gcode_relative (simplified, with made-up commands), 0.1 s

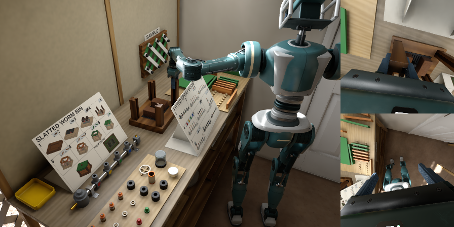R 404 -103 1332, 0 0 -100, 0 -100 0, 110. L 176 593 1034, 0 0 -100, -94 34 0, 36. Base. Camera -1196 510 1835, 80 7 -59, 7 -100 -1

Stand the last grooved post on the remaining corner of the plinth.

T2 G91 G1 X0.0 Y0.2 Z-1.5 A0.0 B0.0 C0.0 S0.3
